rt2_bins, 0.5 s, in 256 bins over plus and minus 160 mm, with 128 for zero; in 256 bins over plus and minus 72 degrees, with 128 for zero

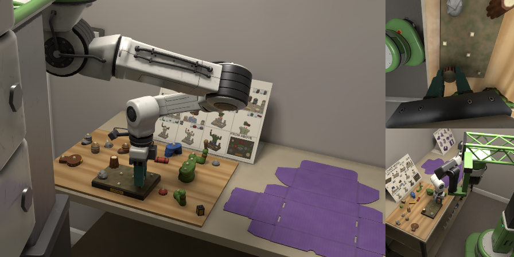R 555 -145 906, 0 0 -100, 99 -11 0, 29. Base. Camera -626 -253 1651, 90 -3 -43, 0 -100 7

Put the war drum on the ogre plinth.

0 129 127 119 128 128 129 187 128 128 128
